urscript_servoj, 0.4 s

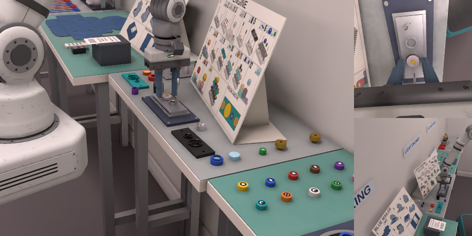R joints -5 26 127 0 27 -70, 474 38 47, 1 0 -100, -97 26 -1, 34. Torso joints 471. Base. Camera -191 -827 481, 57 70 -42, 78 -62 2
servoj([-0.0924, 0.4608, 2.2103, 0.0026, 0.4629, -1.2193])
rq_move(176)
set_torso([0.471])
set_base([0.000, 0.000, 0.0000])

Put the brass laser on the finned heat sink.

servoj([-0.2089, 0.4655, 2.1074, 0.0166, 0.5614, -1.0980])
rq_move(197)
set_base([0.000, 0.000, -0.0001])
